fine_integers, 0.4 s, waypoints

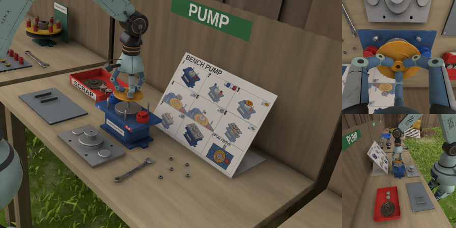R 448 -80 162, 0 1 -100, 49 87 1, 24, tips 0 -21 132, 15 9 132, -18 10 132. Base. Camera -324 -1022 758, 64 60 -48, 73 -68 12
44827,-7952,16204,7950,30381,173,2364,0,-2115,13170,1527,896,13150,-1793,1015,13170,0,0,0

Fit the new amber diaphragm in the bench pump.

44948,-8265,15204,7952,30284,-39,865,0,-1815,13070,1127,596,12950,-1193,715,12871,4,2,0
